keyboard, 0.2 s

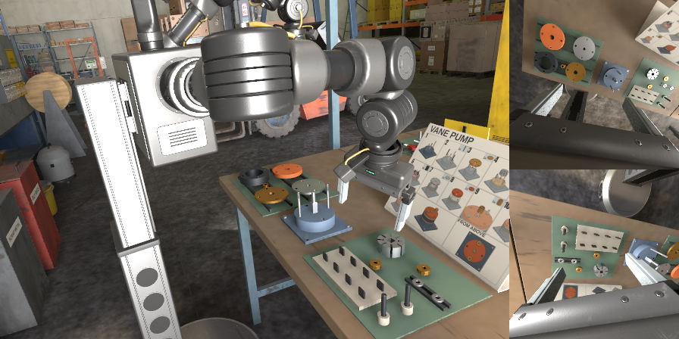R 190 343 600, -3 96 27, -71 -21 68, 110. L 116 155 1096, 0 100 0, 45 0 -89, 110. Base. Camera 575, -4 37 93, 99 11 0

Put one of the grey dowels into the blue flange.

R> d1 f19 w18 i2 q7 l1
